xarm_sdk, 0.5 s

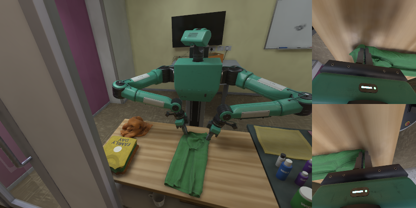R 411 -37 818, 2 31 -95, -99 11 1, 6. L 436 103 819, -4 -31 -95, 99 -12 0, 3. Base. Camera 1183 34 1458, -83 -28 -48, -28 96 -7
right.set_servo_cartesian([411.3, -37.0, 818.4, 179.2, 18.1, -96.5])
right.set_gripper_position(47)
left.set_servo_cartesian([436.3, 102.7, 818.5, 179.9, 18.4, 83.2])
left.set_gripper_position(27)
base.move(0.0, 0.0, 0.0)

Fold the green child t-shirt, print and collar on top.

right.set_servo_cartesian([377.2, -33.3, 824.2, 179.7, 17.9, -97.0])
right.set_gripper_position(0)
left.set_servo_cartesian([402.4, 107.6, 824.9, 179.8, 17.9, 83.2])
left.set_gripper_position(0)
base.move(0.1, -0.1, 0.0)
